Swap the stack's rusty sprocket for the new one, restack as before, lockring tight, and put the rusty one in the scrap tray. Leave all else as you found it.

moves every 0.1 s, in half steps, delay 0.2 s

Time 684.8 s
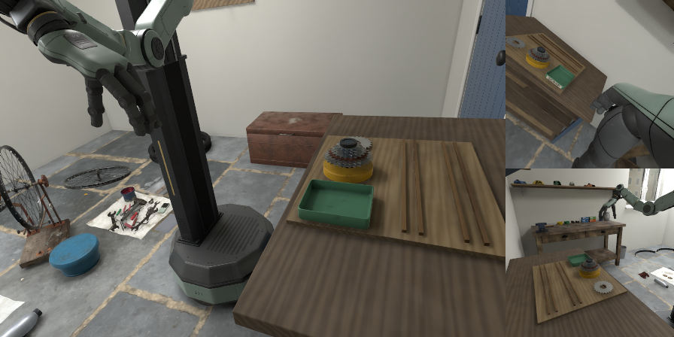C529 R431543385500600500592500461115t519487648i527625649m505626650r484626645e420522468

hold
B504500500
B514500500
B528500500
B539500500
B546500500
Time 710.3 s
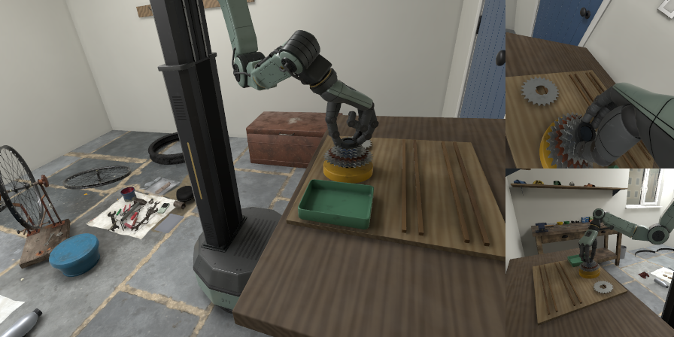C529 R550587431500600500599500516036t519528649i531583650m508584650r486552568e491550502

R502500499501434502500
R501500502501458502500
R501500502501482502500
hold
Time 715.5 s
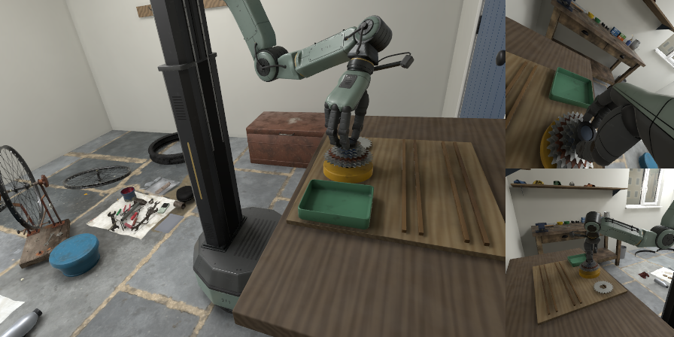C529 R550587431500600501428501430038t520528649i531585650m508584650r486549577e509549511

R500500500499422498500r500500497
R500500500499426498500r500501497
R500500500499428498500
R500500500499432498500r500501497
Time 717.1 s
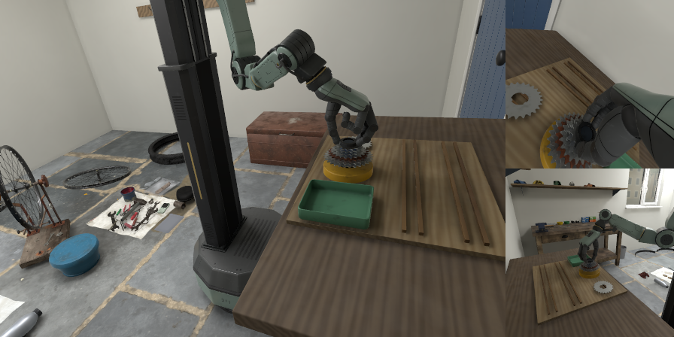C529 R550587431500600500596500472037t520528649i531584650m508584649r486551568e489554512

R503500500503412500500
R503500500503416500500
R501498502501428502500
R503498503501448502500
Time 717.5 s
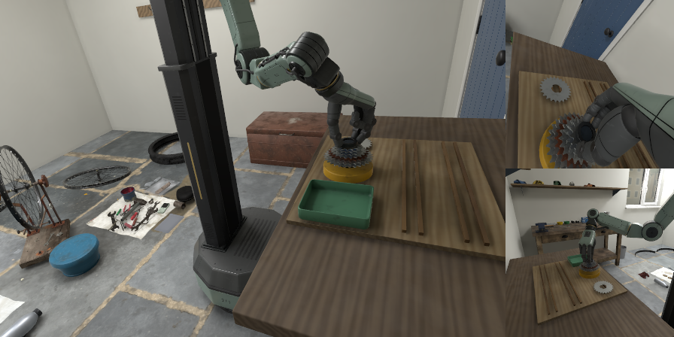C529 R550587431501600500590499543037t521528649i531584650m508584649r486551568e494546495

R503498503501474502500
hold
hold
Rt499508499i500497499m500498500r500501500
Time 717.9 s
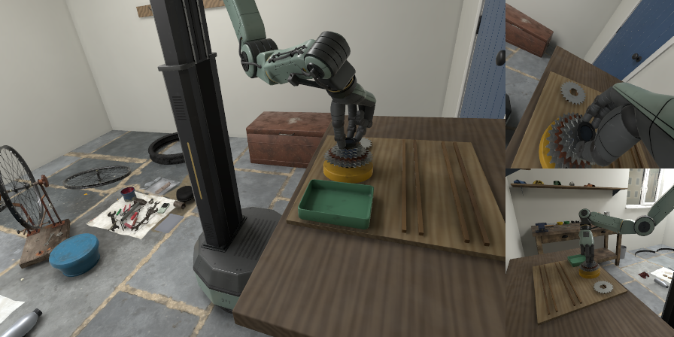C529 R550587431501600500573499569037t521528649i531585650m508584649r486551568e499539485

R503500503501502502500t500501500i500499500m500499500r500501500
R503498503501504502500t500499500i500501500m500501500r500499500
R500498503501508502500r500499500
R500500503501524502500t500500499i500502500m500502500
R500502503501546502500m500502500
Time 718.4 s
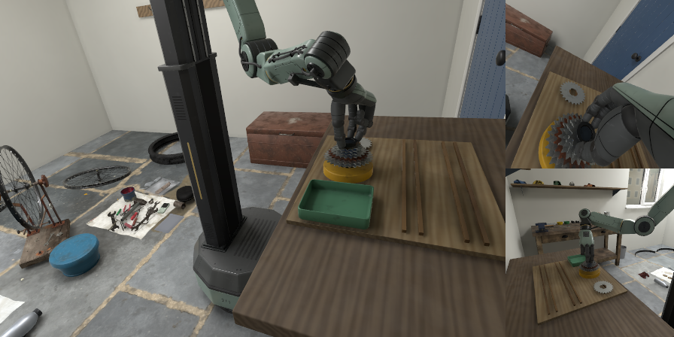C529 R550587431501600500573499568040t521526649i531585650m508584650r486551568e499539486

R498502501500568503500t501498500i500503500m500503500
R500500503500584503500m500501500
R500500503500588500500t500498500i500502500m500501500r500500501
R500500503499584498500t499500500r500499506
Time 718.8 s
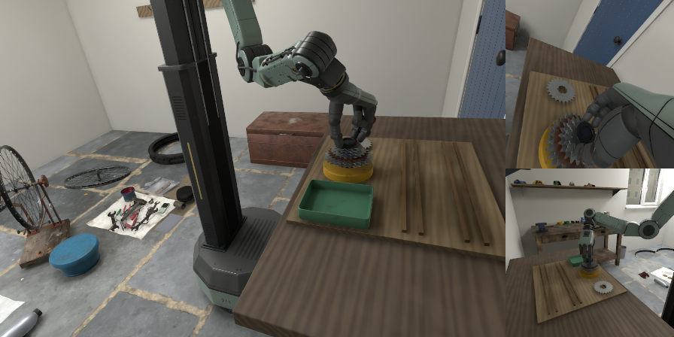C529 R550587431500600501588500547043t520524649i531587650m508586650r486550568e495545493

R498502501500580500500m500501500r500497507
R500502500500576500500t499501500i500499500r500498508
R501502502498572501500r500500506
R501500502498570501500
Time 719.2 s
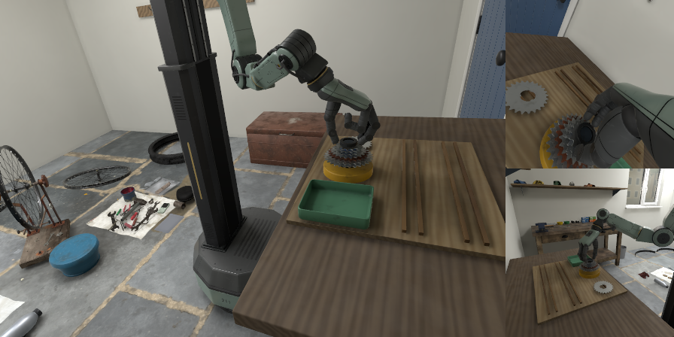C529 R550586431500600501597500477046t520523649i531589650m508587650r486549573e489553510

R500500500500568500500r500500502
R500502500500568500500
R500502500500566503500
R501502502500566503500
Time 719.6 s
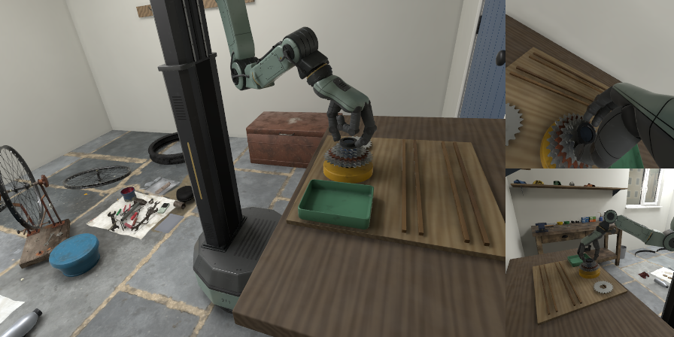C529 R550586431501600501572500430045t520524649i531588650m508588650r486549579e488556521

R501500502498566501500
R500500500498564501500
R500500500500566503500
R500500500501570502500
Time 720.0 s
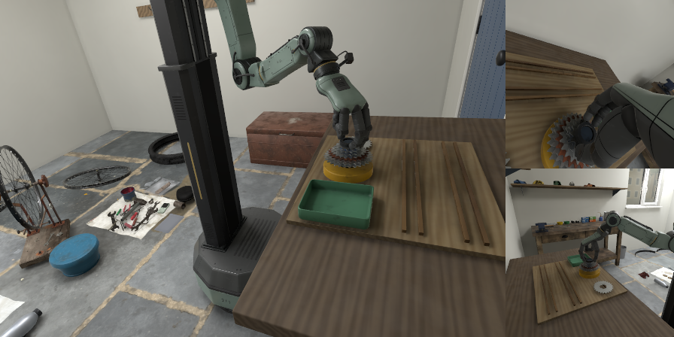C529 R550587431501600501534501406045t520524649i531588650m508588650r486548579e489557525

R500502500501574502500
R502502499501576502500
R503500500503580503500
R500498500503584503500
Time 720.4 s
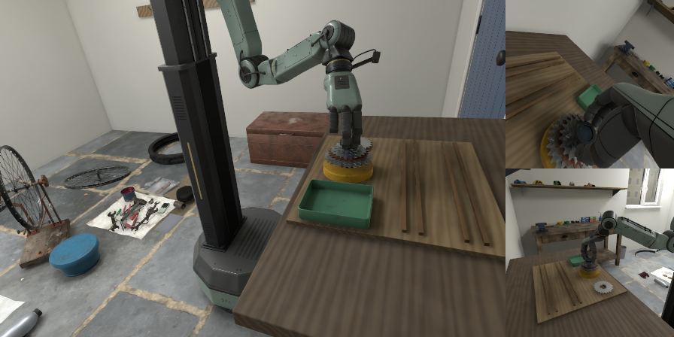C529 R550587431501600500475501403045t520524649i531588650m508588650r486548579e496555521

R500498500500576503500
R500500500501560502500
R500500500503536503500
hold
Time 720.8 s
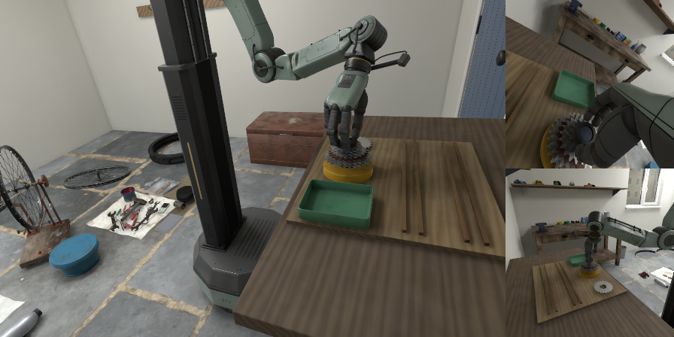C529 R550587431501600499424500435045t520524649i531588650m508588650r486548579e509549512

R500498503501502502500
hold
Rt500502500i500497500
Rt500505500i500494500m501496501
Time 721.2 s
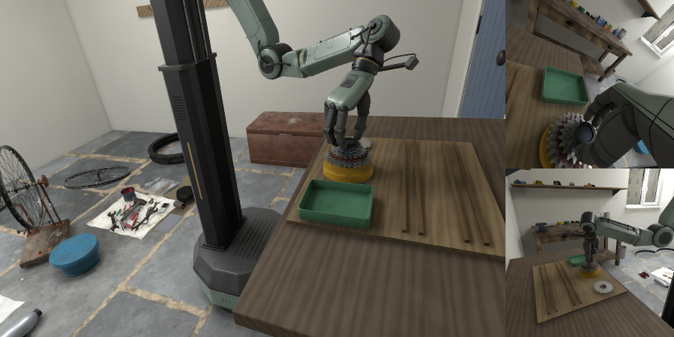C529 R550587431500600500415500448045t520524649i531588650m508588650r486548579e513547508

R502502499502498499500t499508500i500493500m501493501
Rt499501500i500498500m500495500
R500500500500496500500t500502499i499497499m500499499
R500500500500478500500t501507498i499495498m500497498r500500499
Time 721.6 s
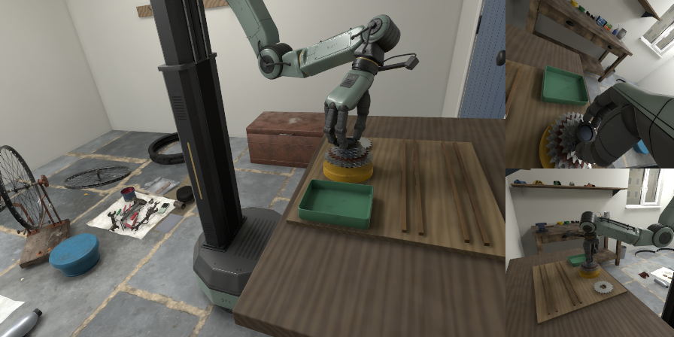C529 R550587431500600501415500448039t520527649i531585651m508585651r486548579e513547508

R501500502499458498500t501512497i499493498m500495498r500500496
R501500502499438498500t501513498i499492499
R500500500499424498500r500500496
R500500500499420498500m500494498r500500497
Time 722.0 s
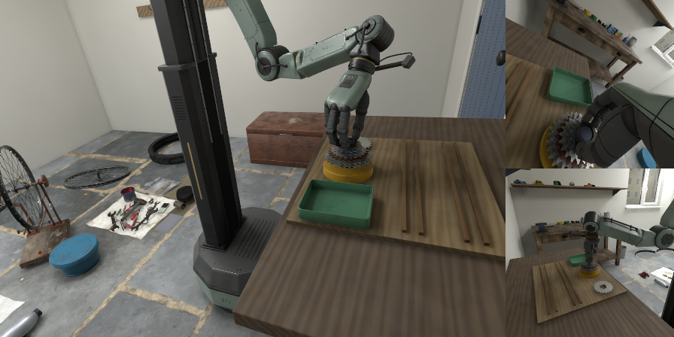C529 R550587431500600501425501434038t520527648i531584650m508584650r486548578e509549512

R500500500499424498500r500500497
R500500500499426498500r500501497
R500500500499428498500
R501500502499432498500r500501497
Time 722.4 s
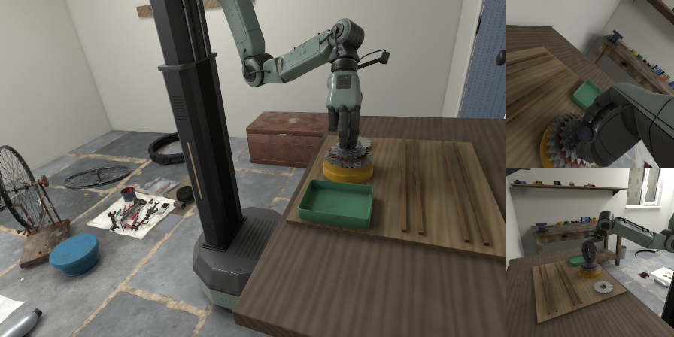C529 R550587431500600501474501403037t520527649i531584651m508584650r486548573e497555521

R501500502499434498500
R500500500499434498500r500501497
R500500500500434500500
R501500502500436500500
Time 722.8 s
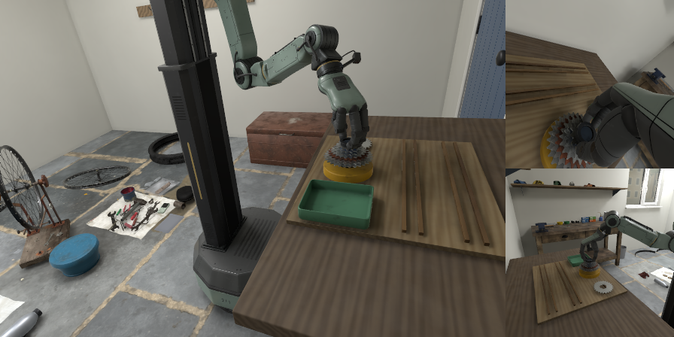C529 R550587431500600501521501402037t519527649i531583651m508584650r486549570e489557525

R501500502499436498500r500502499
R500500500500434497500
R500500500502432499500
R501500502500430500500
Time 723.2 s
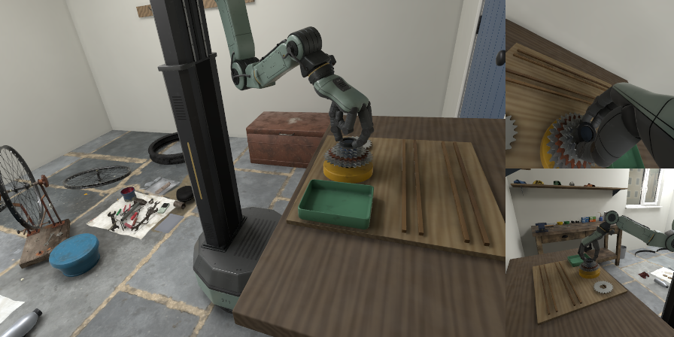C529 R550587431500600500565500424037t519527649i531583651m508584650r486550568e488556522

R501500502500426500500
R500500500500422500500
R500500500502418499500
R500500500502416499500
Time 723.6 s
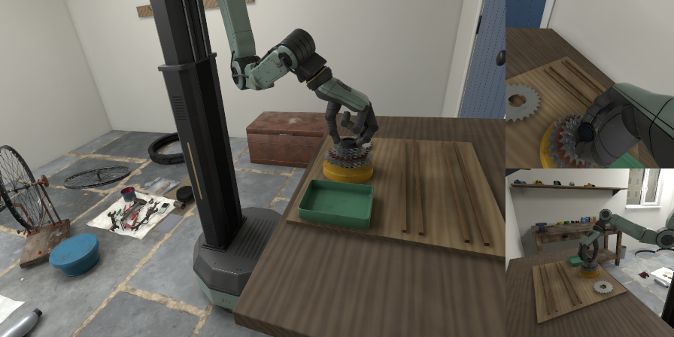C529 R550587431500600500595500468037t519527649i531583651m508584650r486552567e489553511

R501500502500412500500
R501498502499418498500
R501498502502434499500
R501498502500456500500m499496499
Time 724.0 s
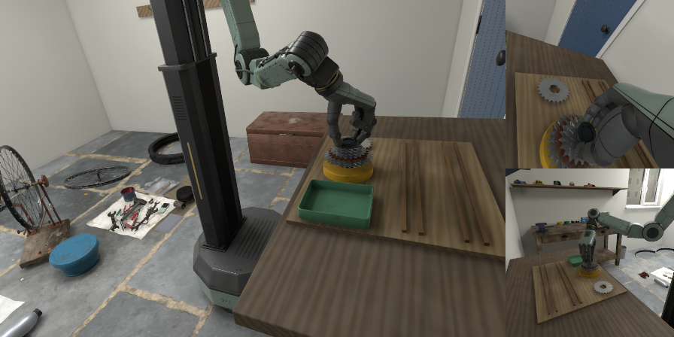C529 R550587431500600500595500531037t519527649i531583651m508584650r486552567e495545494

R501500502500480500500
hold
hold
hold
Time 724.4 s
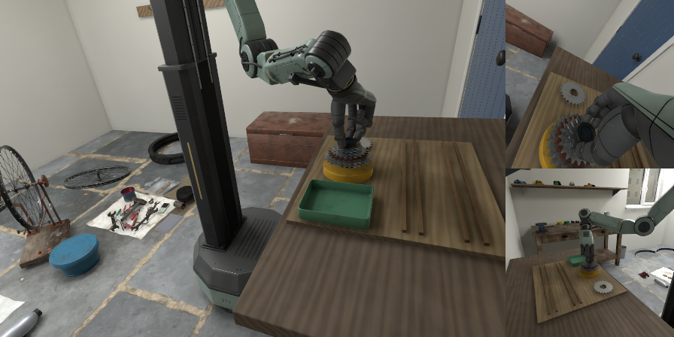C529 R550587431500600500573499569038t520527649i531583651m508584650r486552567e499539485

Rt500506499i500497499m500498499
R501500502498504501500t500499500i500499500m500499500
Ri500501500m500501500
R500500500500508500500m500501500
R500500500502526499500t501500500i500502500m500502500
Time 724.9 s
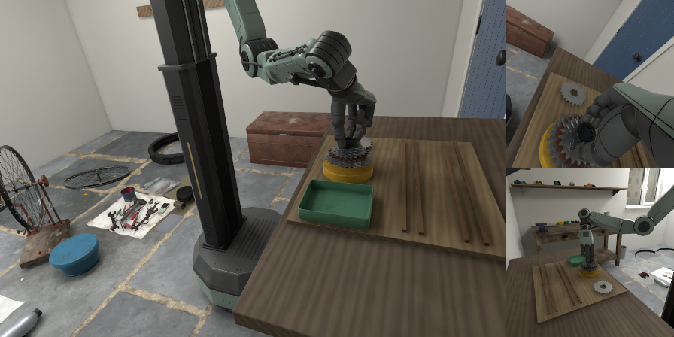C529 R550587431500600500573500569039t520525649i531583651m507584650r486552567e499539485

R500500500500546500500t500499500m500502500
R500500500500568500500t500497500i500504500m500503500
R498500501500584500500
R498500501500586500500t500499500i500504500r500498504
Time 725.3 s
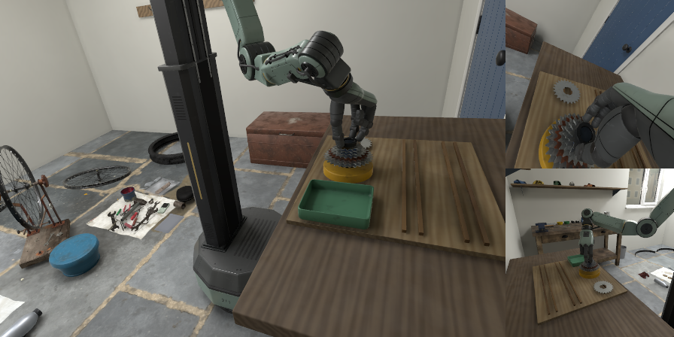C529 R550587431500600501585500553042t520524649i531585651m508586650r486552567e497543490

R500500500500584500500t500501500i500501500r500497508
R500502500498582501500t500502500r500497508
R501502502498576501500i500499499m501500500r500499507
R501500502498572501500r500500505
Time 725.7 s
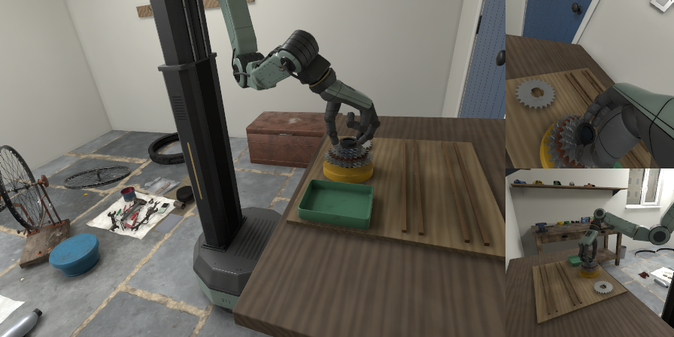C529 R550586431500600501600500492047t520522649i531589651m508588650r486550571e490552506

R500500500498570501500r500500503
R500500500497568500500
R500500500497566500500r500500501
R500500500498564501500
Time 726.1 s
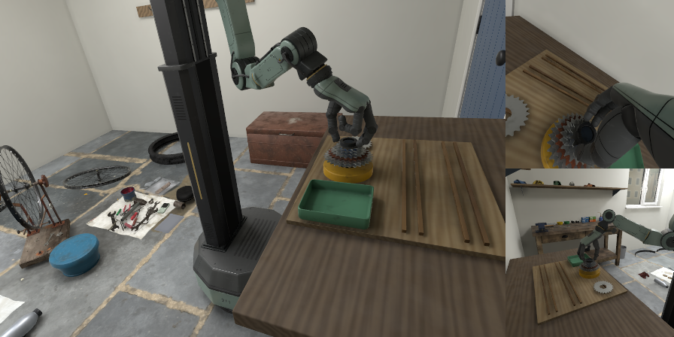C529 R550587431500600501583501445045t520524649i531588650m508588650r486549578e488556519

R500500500501564502500
R502502499501566502500
R502500499498566501500
R500500500498566501500
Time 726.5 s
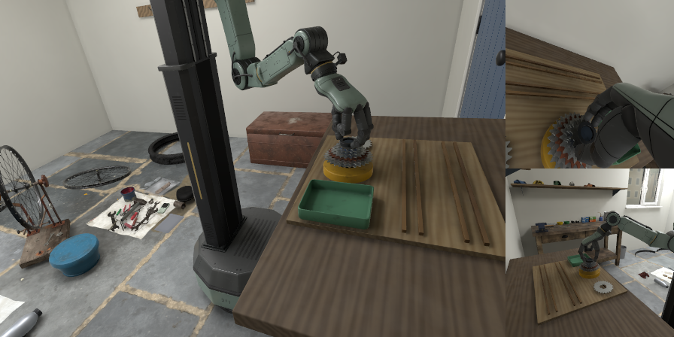C529 R550587432501600501540501408045t520524649i531588650m508588650r486549580e488557525

R500500500500570503500
R501500502501572502500
R503500500501576502500
R502500499501582502500
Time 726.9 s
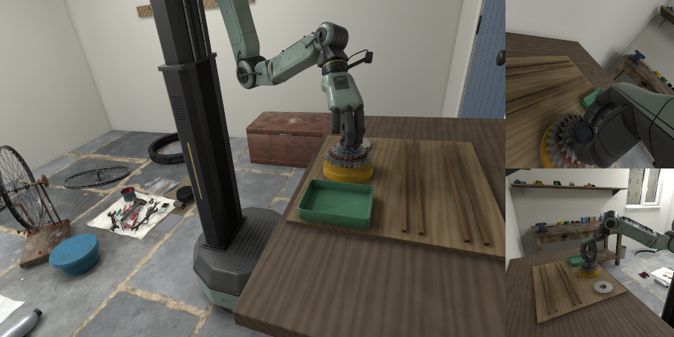C529 R550587431501600500489500401045t520524649i531588650m508588650r486549580e494556523

R502500499501584502500
R500500500503574503500
R500500500503560503500
R500498500501536502500
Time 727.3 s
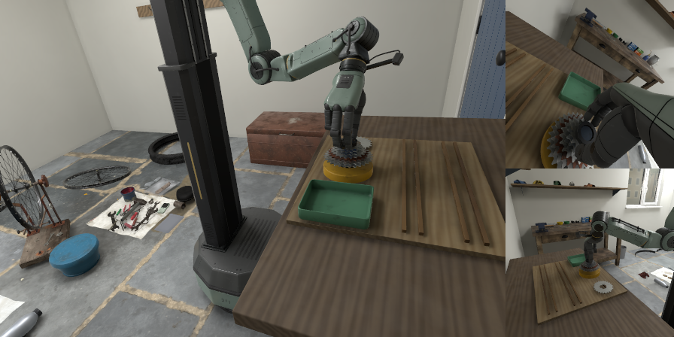C529 R550587431501600500434501425045t520524649i531588650m508588650r486549580e506551514

hold
hold
Rt500502500m500499500
Rt500506500i500496500m500495500
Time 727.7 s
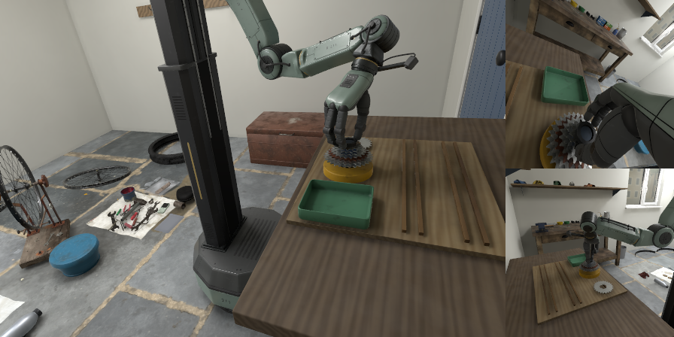C529 R550587431500600500415500448045t520524649i531588650m508588650r486549580e512547509

R502502499500498500500i500493500
R500500500500494500500t500506500i500490500m500495500
R500500500500474500500t500502499i500501500m500499500
R501502502500452500500t500507498i499500499m500498499r500500499
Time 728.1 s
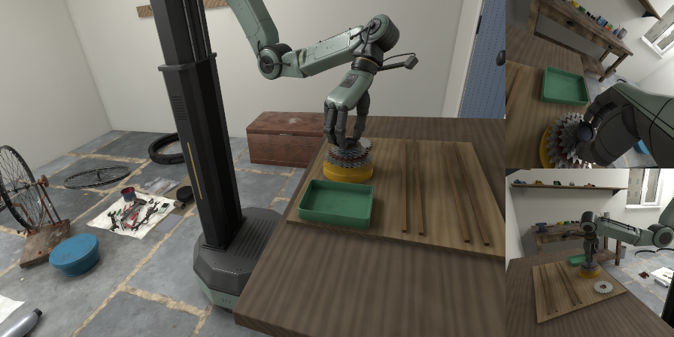C529 R550587431500600500415500447039t519527649i531585650m508585650r486549580e512547509

R501502502500434500500t501512497i499498499m500496498r500500496
R500500500500424500500t501513497i499495499m500494498
R500500500499422498500r500500496
R500500500500424497500t500511498r500500497
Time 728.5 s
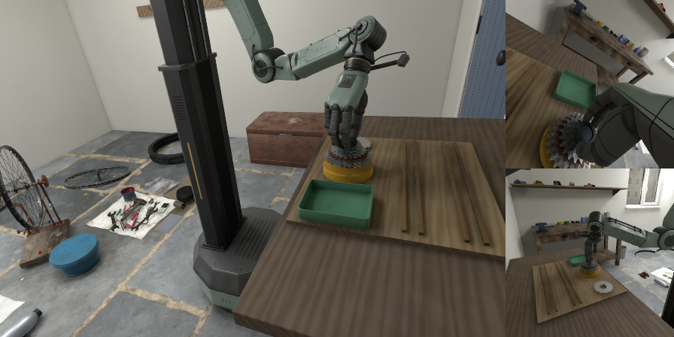C529 R550587431500600500431500427038t520528649i531585650m508585650r486549579e506551515

R500500500500426497500r500500497
R500500500499428498500r500501497
R500500500499432498500
R500500500499436498500r500501497
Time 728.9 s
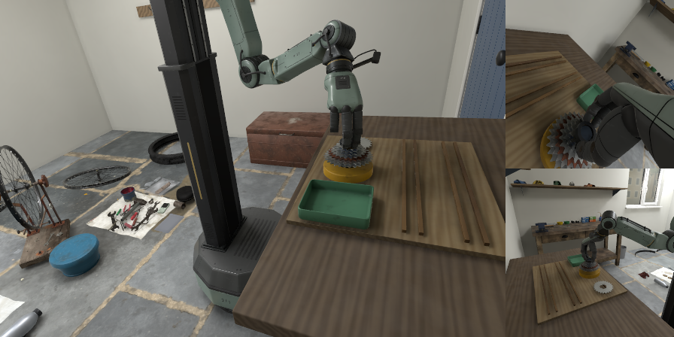C529 R550587431500600501491501400037t520528648i530584650m508585650r486549574e494556522

R500500500499436498500
R502500499500434500500r500501497
R503500500500434500500
R501500502500436497500
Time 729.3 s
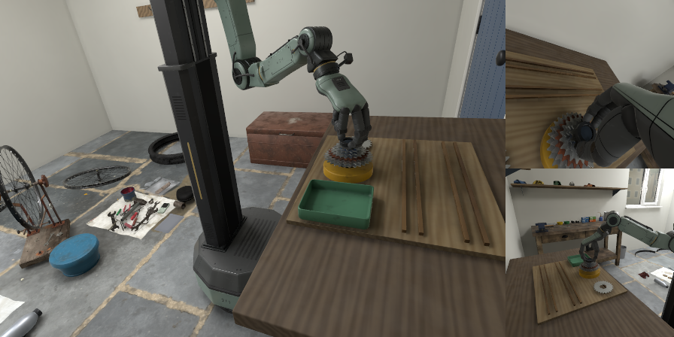C529 R550587431500600500541500409037t519528649i530584650m508585650r486550570e488557525

R500500500500434497500
R503500500500430500500
R503498500500430500500
R501500502502426499500
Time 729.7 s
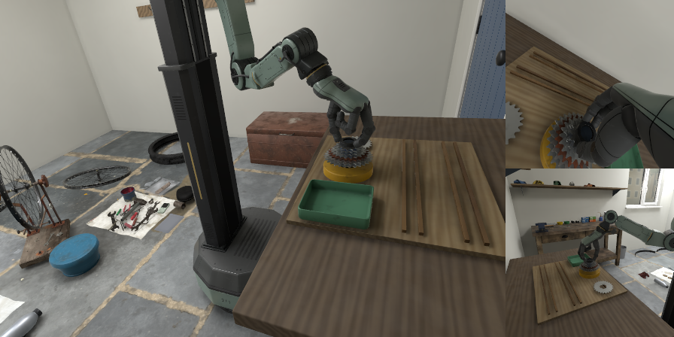C529 R550587431500600500580500440037t519528649i530584650m508584650r486551568e488556519

R501500502502420499500
R501500502500418500500
R501500502500414500500
R501500502501412502500
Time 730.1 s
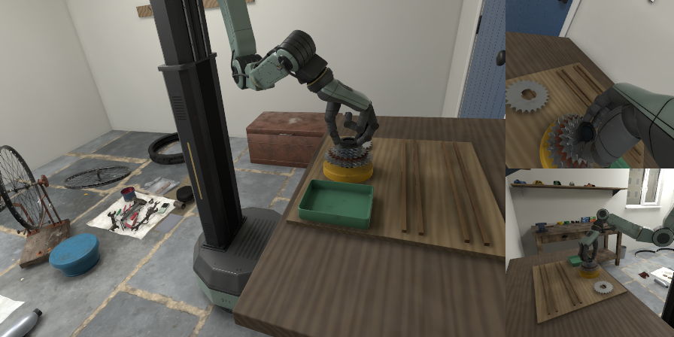C529 R550587431501600500600499494037t519528649i530584650m508584650r486551568e490552506

R501498502501422502500
R501498502501436502500
R501500502501460502500
R501500502501484502500
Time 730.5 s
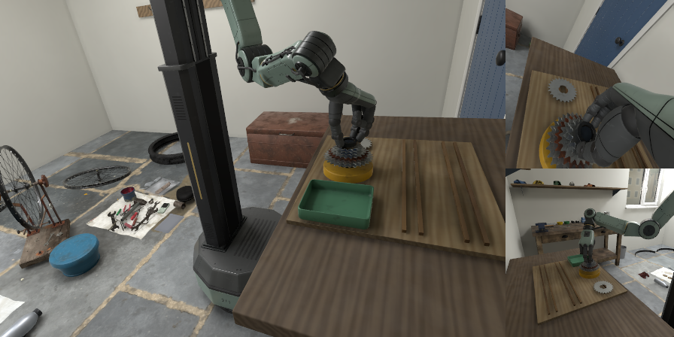C529 R550587431501600500584500554037t519528649i530584650m508584650r486551568e497543490

hold
hold
R501494502500508500500
R501486502500514500500
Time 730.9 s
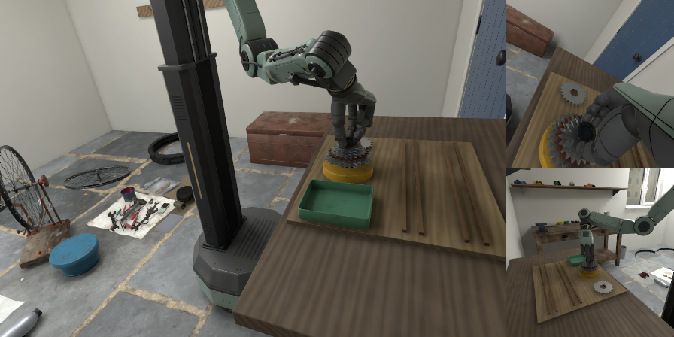C529 R550587431500600500572499569037t519528649i531584650m508584650r486551568e499539485

R500476503500522500500
R502468499500532500500
R507468484500534500500
R514472464500534500500
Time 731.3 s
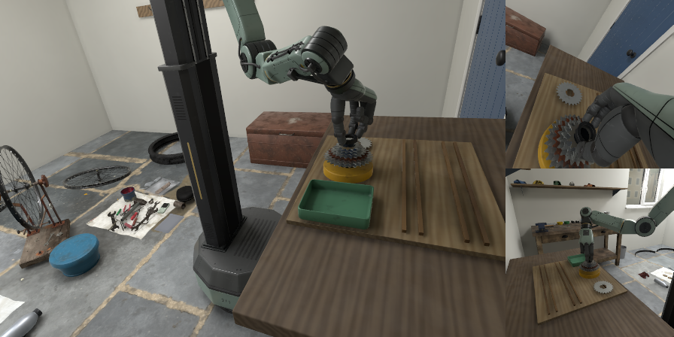C529 R550585431501600500577499564037t519528649i531584650m508584650r486551568e498541487

R527484438501542502500
R537500417501548502500
R542506407500552500500
R544506406497552500500
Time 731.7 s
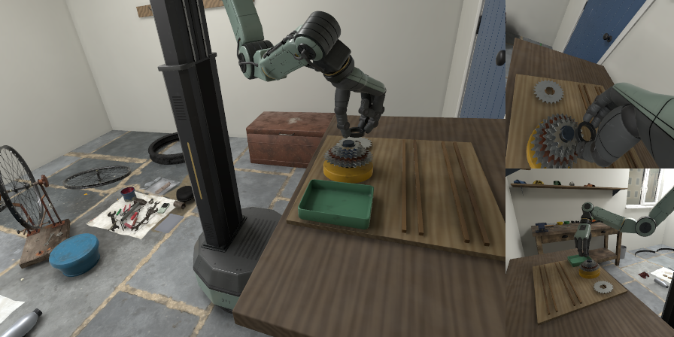C529 R553578423500600501593500536037t519528649i531584650m508584650r486551568e498540486

R542504407497552500500
R541506408497554500500
R540518411497552500500
R537532419496548498500
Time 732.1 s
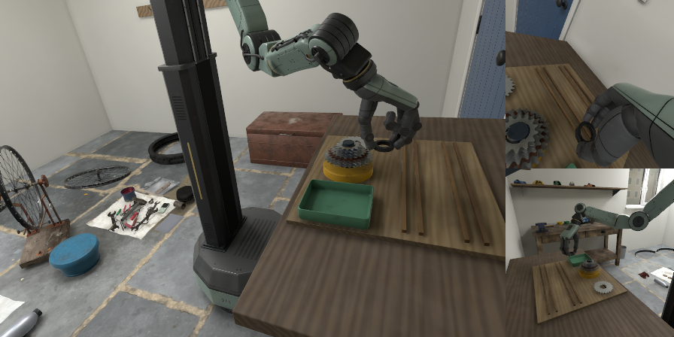C529 R562579405500600502600500502037t519528649i531584650m508584650r486551568e502532477

R526554444496534498500
R515572469496518501500
R507570486496508501500
R502558496
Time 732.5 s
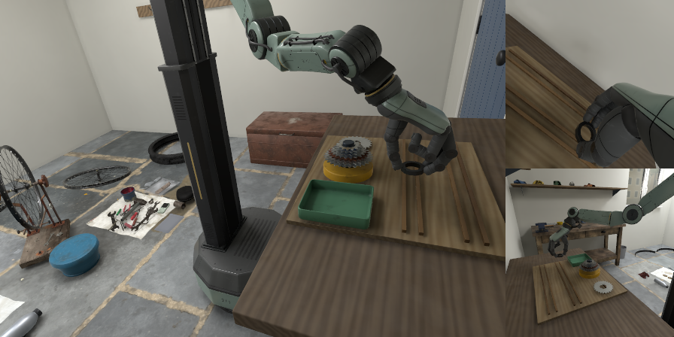C529 R570585387500600502594500465037t519528649i531584650m508584650r486551568e507524470

R498536501
hold
R500502500
hold
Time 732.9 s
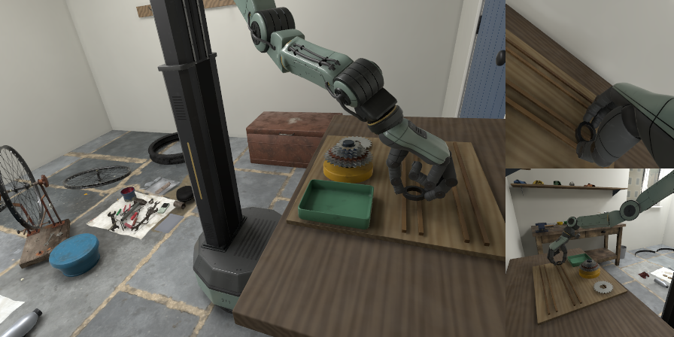C529 R571599384500600501592501460037t519528649i531584650m508584650r486551568e509520468

hold
R497514500
R496528498
R499528498
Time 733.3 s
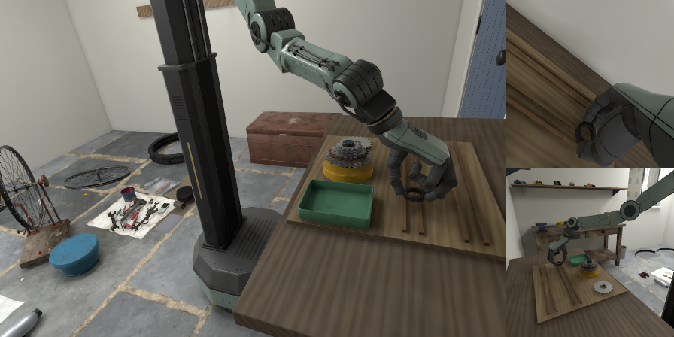C529 R571599384500600500592500460037t519528649i531584650m508584650r486551568e509520468

R499520498
R500510500
R500502500
hold
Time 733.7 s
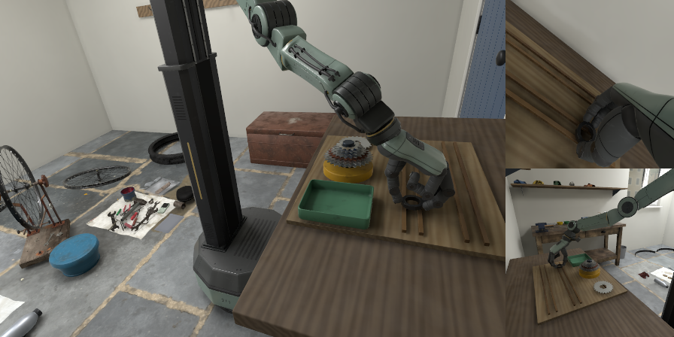C529 R571605384500600500592500460037t519528649i531584650m508584650r486551568e510516464

hold
hold
Rt501509499i500497500m500496499r500501499
Rt500503500i500499500m500499500r500500499
Rt500499500i499500500m500501500r500499500
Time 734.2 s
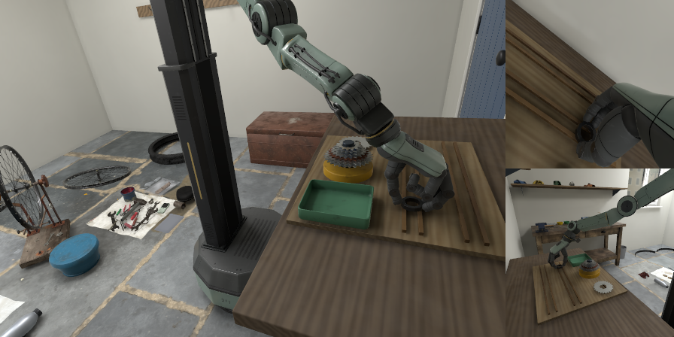C529 R571605384500600500592500460037t519528649i531584650m508584650r486551568e510515464

Ri500501500r500499501
Rt500499500r500500501
Rt500499500i500501500m500501500
Rt500497500i500503500m500503500
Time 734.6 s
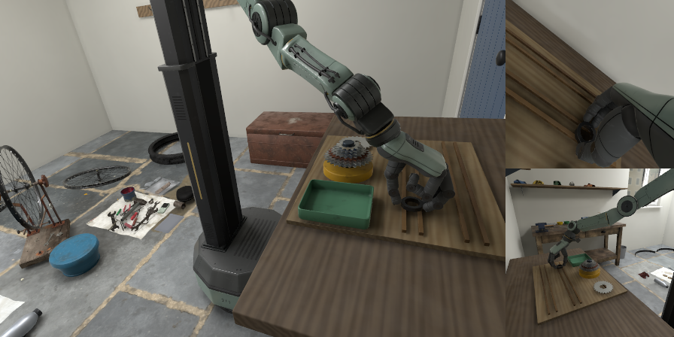C529 R571605384500600500592500460040t519526649i531585650m508586650r486550568e510515464

Rt500494500i500506500m500506500r500499503
Rr500499506
Rt500497500r500499506
Rr500499507
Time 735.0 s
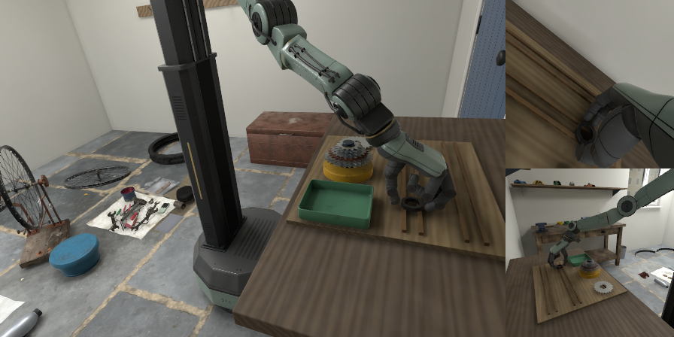C529 R571605384500600500592500460046t519523649i531589650m508589650r486551569e510515464

Rr500499505
Rr500499504
hold
R500496500
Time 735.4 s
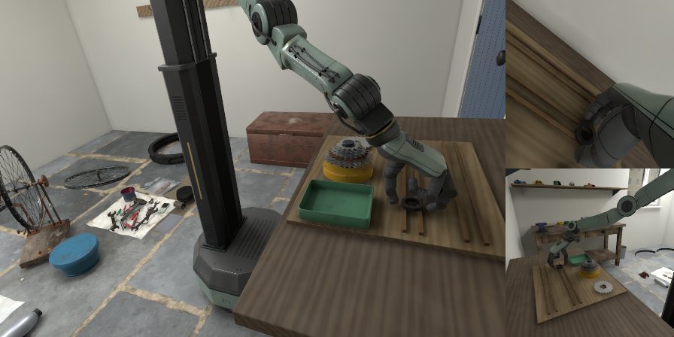C529 R571605384500600500592500460052t519520649i531592650m508592650r486549578e510515464

R500480500
R498462501500502500500
R498450504500504500500
R496442508
